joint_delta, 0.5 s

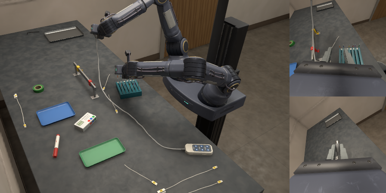R joints -23 24 -33 89 -68 77 -48, 470 -466 298, -4 -84 -53, -90 26 -34, 15. L joints -5 59 40 85 4 34 91, 452 -211 173, -12 -83 -55, -94 28 -21, 39. Torso joints 526. Base. Camera 1055 897 990, -45 -64 -62, -83 55 3

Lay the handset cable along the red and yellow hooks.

R500500500500500500500486 L479581459315510592513497 B500500500
